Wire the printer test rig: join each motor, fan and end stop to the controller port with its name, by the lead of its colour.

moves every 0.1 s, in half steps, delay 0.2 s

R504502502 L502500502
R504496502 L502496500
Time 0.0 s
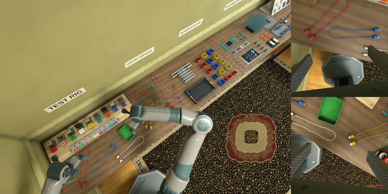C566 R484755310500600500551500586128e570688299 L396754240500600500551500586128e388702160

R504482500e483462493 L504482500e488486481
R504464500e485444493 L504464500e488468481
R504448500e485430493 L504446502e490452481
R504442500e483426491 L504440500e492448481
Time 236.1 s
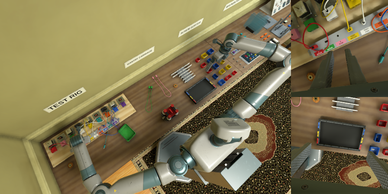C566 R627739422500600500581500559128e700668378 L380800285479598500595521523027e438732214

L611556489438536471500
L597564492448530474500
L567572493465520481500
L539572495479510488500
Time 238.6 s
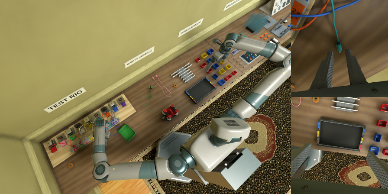C566 R628739422500600500581500559128e701669378 L407829281492588454599500483027e435742235

L500526494
L500516496
L500508498
L502504498500500500473
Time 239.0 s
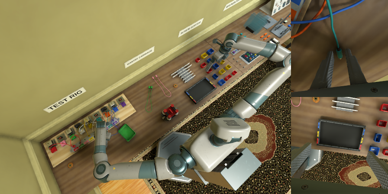C566 R627739422500600500581500559128e701669378 L407834280491588454598500482027e435744235

L502502498e500494504
Le500494502
hold
L500500498
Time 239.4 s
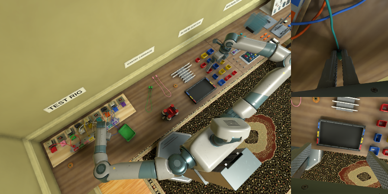C566 R627739422500600500581500559128e701668378 L407834280491588454598500481011e435743236

L500490498
L500476500
L500454502502498504500
L499436508505494508500
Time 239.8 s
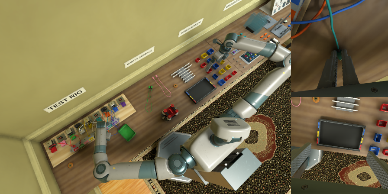C566 R627739422500600500581500559128e701669378 L407833280491588454598500481011e435743235

L496424520510482523500
L491420533517472538500
L488420545526460550500e499468486
L485420555535454559500e499468492
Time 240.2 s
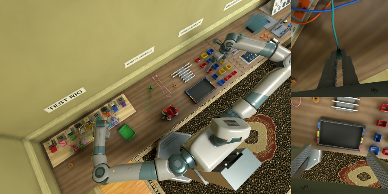C566 R628739422500600500581500559128e701668378 L406820283484589458599513491011e435738232

L483420561541450562500
L481424565547448562500
L480436569551448558500
L478452576554450557500
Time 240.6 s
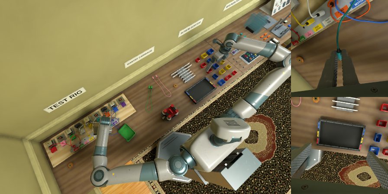C566 R628739422500600500581500559128e701669378 L402805294461588471585546526011e435734230

L475472586558452555500
L474488592562454553500
L472500596566458550500
L472506598568460548500e500536552
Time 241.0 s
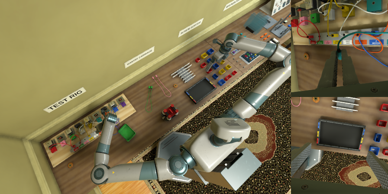C566 R628739422500600500581500559128e700669378 L398799309439578485552554566011e434736235

L472512596572462546500e503544558
L474518596575466544500e507554563
L477528586569472538500e510558555
L480538573560480531500e512560549
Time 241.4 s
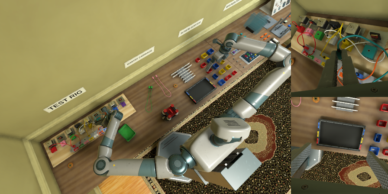C566 R628739422500600500581500559128e701668378 L393800326421561498520529594011e435744245

L486550549542488522500e513554539
L492562525525494514500e512546525
L495570510511498507500e511538517
L500570502
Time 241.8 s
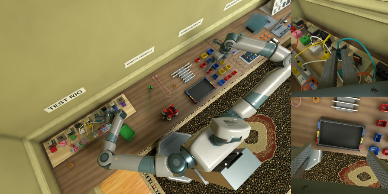C566 R628739422500600500581500559128e701669378 L390808337412548505507503600011e437754252

L500558498
L500542498
L502524498
hold
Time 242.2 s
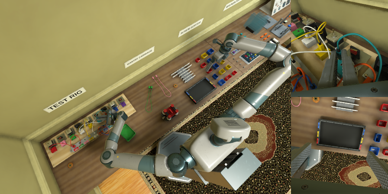C566 R628739422500600500581500559128e701669378 L389818338412546506507501600011e438759254

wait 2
L500504498502498498500
L500510498
L502514496
L502516496
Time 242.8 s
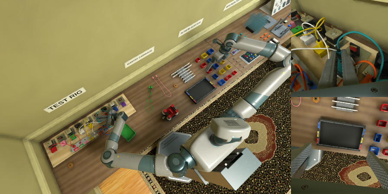C566 R628739422500600500581500559128e701669378 L389820338412547506507501600011e439760254

L502516496
L502516496
hold
hold
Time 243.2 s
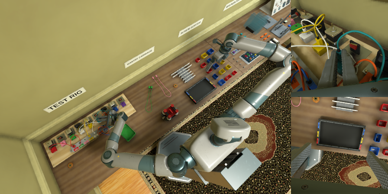C566 R628739422500600500581500559128e701669378 L390823337412547506507500600011e439762254

hold
hold
L502516496
L502522494
L502528494
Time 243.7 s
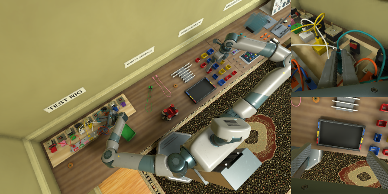C566 R628739422500600500581500559128e701669378 L390823337412546506507500600011e439762255

L505532492
hold
L505526492
hold
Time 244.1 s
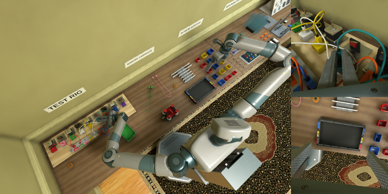C566 R628739422500600500581500559128e701669378 L390824337411545506506499600011e440763255

hold
L502514496e498492502
L500506498e496488502
L500502498e496488500
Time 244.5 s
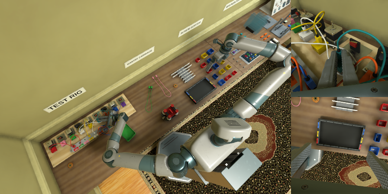C566 R628739422500600500581500559128e700668378 L390824337411545506506499600011e440763255

L500500498500500496513
hold
hold
hold
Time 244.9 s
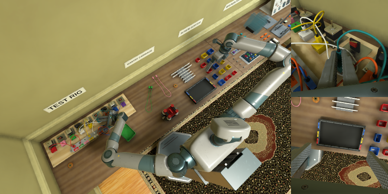C566 R628739422500600500581500559128e701669378 L390824338412547505506500600024e439762255

L500500498
L506496497
L514488497
L528474496
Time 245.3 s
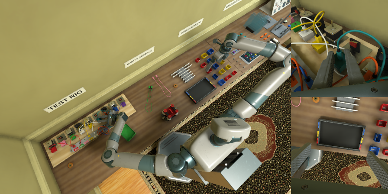C566 R628739422500600500581500559128e701669378 L390824337412548505506500600024e439762255

L540458497
L548440498498502502500
L550426500496504500500e490464501
L555424513486510499500
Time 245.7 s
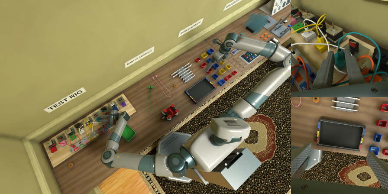C566 R628739422500600500581500559128e701669378 L395819337412548506506500600024e439761254

L562432531474518498500
L572454552458530497500
L579472567446540496500e502462572
L582484575440546495500
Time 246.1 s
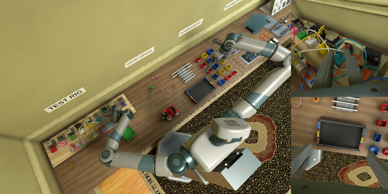C566 R628739422500600500581500559128e701669378 L407805342414550508517514598024e437754258

L582486579438550495500
L584486579440552497500
L584488579440554497503e517456584
L584488579442556499500e523452588
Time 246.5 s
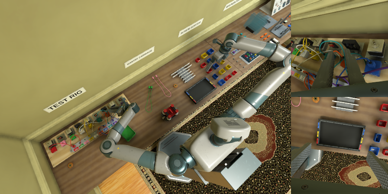C566 R628739422500600500581500559128e701669378 L422802356418556514545547576024e439747272

L584488579444556501500e525454584
L584492577446558504500e529456583
L584496579446558504500
L584502579448560504500
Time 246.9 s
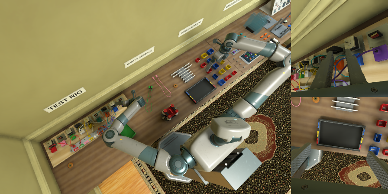C566 R628739422500600500581500559128e701668378 L437800371424562520564568536027e443739288

L584506579449560506500
L584510577451562508500e542466574
L584510577453564508500e546460574
L584510577453564510500e548464572
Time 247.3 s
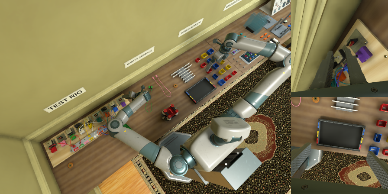C566 R628739422500600500581500559128e701669378 L452800386430567526566574487027e450733302

L584510579455566510500e549472566
Re496492502 L584510579457566512500e553474565
L582510579459568515500e555472563
Re494502502 L584510577460568517500e559474561
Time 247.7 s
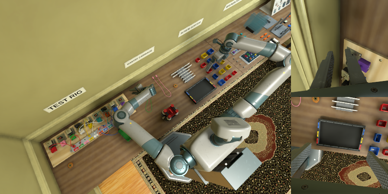C566 R628739422500600500581500559128e701668378 L467802400438571533546567443027e459728314

L584512577462568517500e563478561
L584514577464568519500
L584514579466570521500
L584516577468570521500
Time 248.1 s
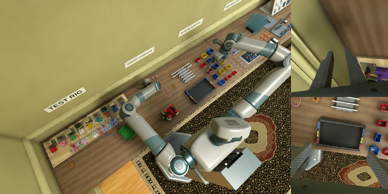C566 R628739422500600500581500559128e701668378 L480804413444573539514555418027e467725323

L584518579470570524500
L584520579470570524500
L584520579472570526500e578498549
L584520577474572528500
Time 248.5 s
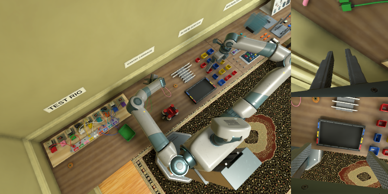C566 R628739422500600500581500559128e701668378 L497807430453575547465533412027e483723335

L582520577478570528500
L575526568482564529500
L565534560484556525500
L547550540491540517500e543556518
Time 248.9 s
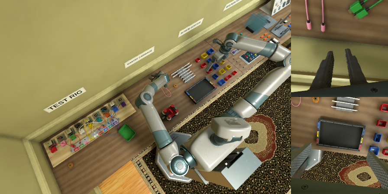C566 R628739422500600500581500559128e701668378 L512811444462576553427510432027e497725342

L528558524495524510500e527568510
L511556509498512504500
L502542500
L500524496
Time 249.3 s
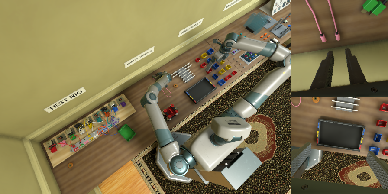C566 R628739422500600500581500559128e700668378 L518821450466576556415500447027e503735345

L500512496502500500500
hold
hold
hold
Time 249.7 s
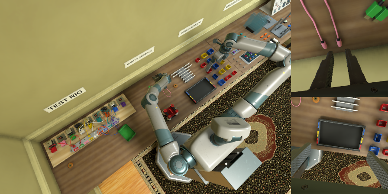C566 R628739422500600500581500559128e701668378 L518824450466575556415500448027e503737345

hold
hold
L498498496
L496498496
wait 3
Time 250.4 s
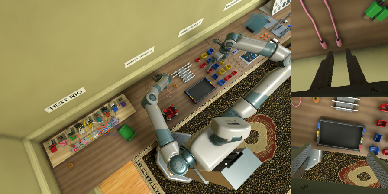C566 R628739422500600500581500559128e701668378 L518824450466575556415500447027e503737345

L500510500
L498520504500498500500
L495534508
L491542509500496502500
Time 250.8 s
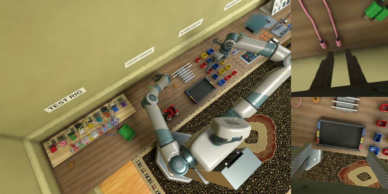C566 R628739422500600500581500559128e701668378 L518825450466575556415500447027e503738345

L493540507e524550502
L496532506e518546499
L496522504e510534497
L496514502
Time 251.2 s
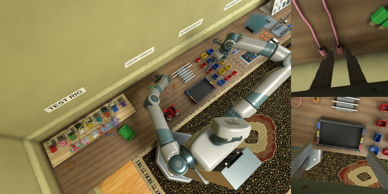C566 R628739422500600500581500559128e701668378 L517831452464575555416500446027e507744345

L498508500
L498504498500500500473
hold
hold
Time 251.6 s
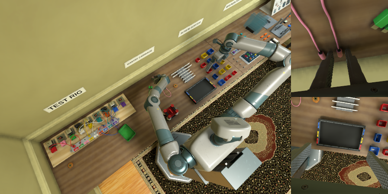C566 R628739422500600500581500559128e700668378 L516834453464575555416500446019e508749345

hold
L500498496
L500488496
L500474496
L500452494502496496500
L503430488505492492500
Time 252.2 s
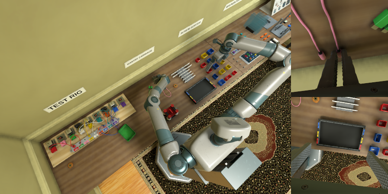C566 R628739422500600500581500559128e700668378 L516833453464575555416500446010e507747345

L508406479511484483500
L515392463518474471500e437426481
L520380451525464460500
L525372442528456450500
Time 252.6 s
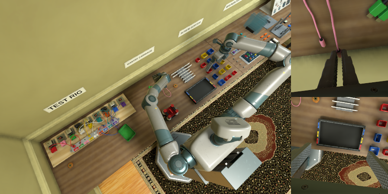C566 R628739422500600500581500559128e701668378 L517820451465575556420508440010e499737343

L527370438529452446500
L527368438529452444500
L527368438529452442500
L525368440527452442500e445466461
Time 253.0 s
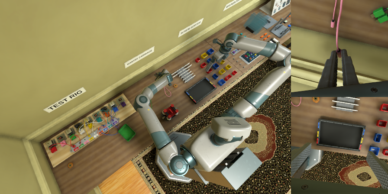C566 R628739422500600500581500559128e701668378 L522797441472574561445540427010e484727336

L525366444525452440500e453466464
L522364450523454440500e462468469
L520360457523454440500e470470473
L517358463521454440500e480472480
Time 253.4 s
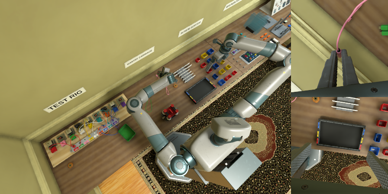C566 R628739422500600500581500559128e701668378 L526773431480572566487565425011e475721329

L517358467519454437500e487468485
L517356469519456437500
L515358467517456435500
L515358467517458435500
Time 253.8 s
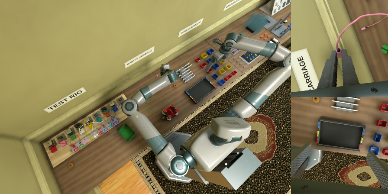C566 R628739422500600500581500559128e701668378 L530747425488569571533570437011e471716325

L515358467515458435500
L517358467513458435500
L517358467512460433500
L517358467512460433500
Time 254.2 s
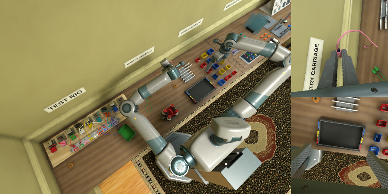C566 R628739422500600500581500559128e701668378 L532721419495565576573554458011e471710324

L515362469511462435500e516450499
L514372471509466439500
L512398475508474452500
L508430481505482466500
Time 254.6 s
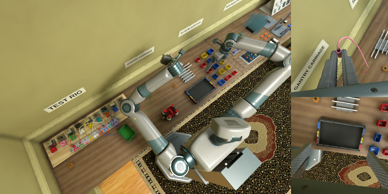C566 R628739422500600500581500559128e701668378 L535696414502561579596520482011e474702324

L503462488504490480500
hold
hold
hold
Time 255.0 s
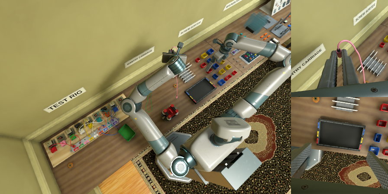C566 R628739422500600500581500559128e700668378 L537684412505558581600501492011e475699324

hold
hold
hold
hold
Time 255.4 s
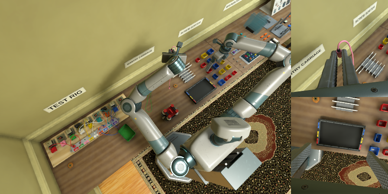C566 R628739422500600500581500559128e701668378 L537684412506557582600500493011e475699324

hold
B500502500
B498510500
B495522500
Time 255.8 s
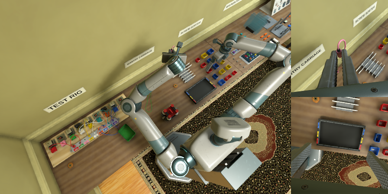C566 R628739422500600500581500559128e700668378 L537684412506557582600500493011e475699324

B491536500
B489547500
B487555500
B487558500
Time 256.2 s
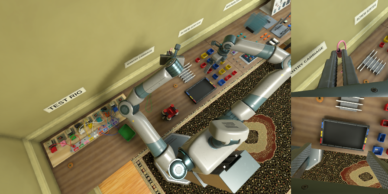C566 R623739416500600499581501559128e694668371 L532684406506558581600500493011e469699317

B487557500
B488552500
B490545500
B492534500
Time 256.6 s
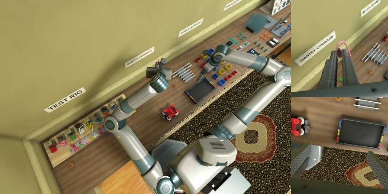C566 R603739394500600500581500559128e674668348 L511684383506557582600500493011e449699294

B495521500
hold
hold
B500500500
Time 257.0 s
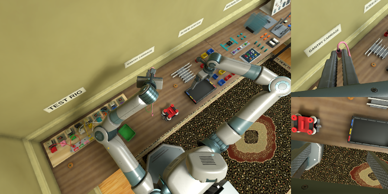C566 R594738383500600500581500559128e667668340 L502683372506557582600500493011e442699286

hold
hold
hold
hold
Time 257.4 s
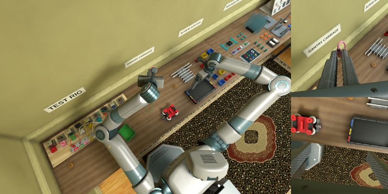C566 R595739385500600499581501559128e667668340 L504684374506558581600500493011e442699286

hold
hold
hold
L490498481502502498500
